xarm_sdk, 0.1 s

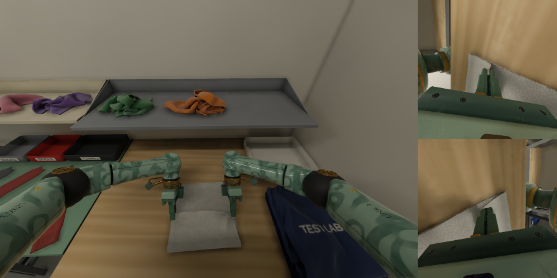R 373 -99 45, -61 -3 -79, -79 -3 61, 3. L 359 143 48, -61 -2 -79, 79 2 -61, 3. Base. Head 0 40. Camera 133 0 640, 76 0 -64, 0 -100 0
right.set_servo_cartesian([373.1, -99.4, 45.3, 142.4, -0.3, -87.7])
right.set_gripper_position(26)
left.set_servo_cartesian([359.4, 143.0, 48.4, -142.4, 0.3, 91.8])
left.set_gripper_position(22)
base.move(0.0, 0.0, 0.0)
head.move(0.0, 40.1)

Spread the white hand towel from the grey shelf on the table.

right.set_servo_cartesian([379.0, -99.3, 32.5, 139.8, -0.7, -87.7])
right.set_gripper_position(16)
left.set_servo_cartesian([365.2, 143.0, 35.7, -140.4, 0.2, 91.8])
left.set_gripper_position(0)
base.move(-0.1, -0.1, 0.0)
